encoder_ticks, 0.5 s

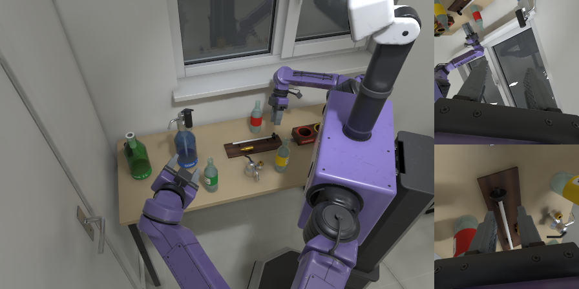R joints 132 122 38 107 -59 -105 -5, 307 -469 116, -3 38 -93, -53 78 33, 34. L joints 93 88 98 121 134 61 72, 442 184 464, 20 -91 -35, 86 0 51, 56. Torso joints 834. Base. Camera 176 632 1075, 25 -65 -72, -94 -35 -2
3549,3433,2481,3269,1376,859,1991,34,3109,3045,3168,3425,3574,2747,2864,56,834,0,0,2048

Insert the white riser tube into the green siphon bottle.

3560,3445,2455,3219,1355,867,1944,34,3110,3044,3169,3425,3573,2748,2867,56,833,0,0,2048
